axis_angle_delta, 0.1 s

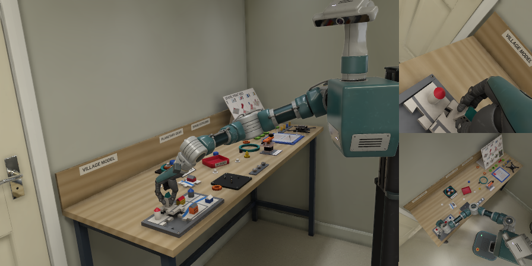R 669 26 58, 2 -5 -100, 98 -21 3, 10, tips 15 35 124, 23 58 124, 6 62 125, -10 43 56, -22 42 51. Base. Camera 368 1094 582, 15 -96 -25, -99 -14 -7

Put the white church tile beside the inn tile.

position: -0.1 -0.1 -0.2; gripper: 0.0; thumb: -0.1 1.5 -0.5; index: -0.1 -0.4 -0.1; middle: 0.0 -1.1 -0.5; ring: 0.0 0.0 0.0; little: 0.1 -0.1 0.1
base: 0.0 0.0 0.0
